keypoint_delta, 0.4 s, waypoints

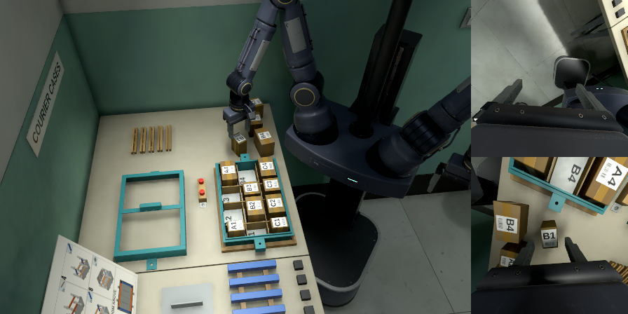R 10 1026 1064, 0 100 0, -84 0 -55, 62. L 565 825 610, 0 100 0, -84 0 55, 110. Base. Camera 1135, 0 74 67, 100 0 0

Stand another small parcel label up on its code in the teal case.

R501539500499500500499500499 L500500500 B500500500
